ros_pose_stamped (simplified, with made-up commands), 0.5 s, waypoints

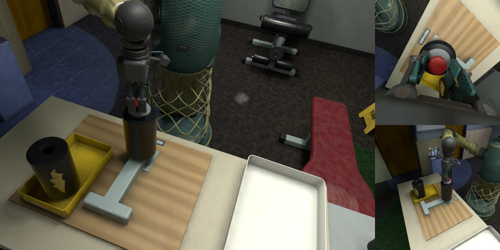R 847 -91 288, 0 0 -100, 100 7 0, 50. Camera 1414 43 778, -71 2 -71, -7 99 9
pose: {position: {x: 0.8471, y: -0.0907, z: 0.2879}, orientation: {x: -0.682, y: -0.731, z: -0.002, w: 0.000}}
gripper: {position: 0.0502}

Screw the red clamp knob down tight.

pose: {position: {x: 0.8473, y: -0.0916, z: 0.2864}, orientation: {x: -0.214, y: -0.977, z: -0.003, w: -0.002}}
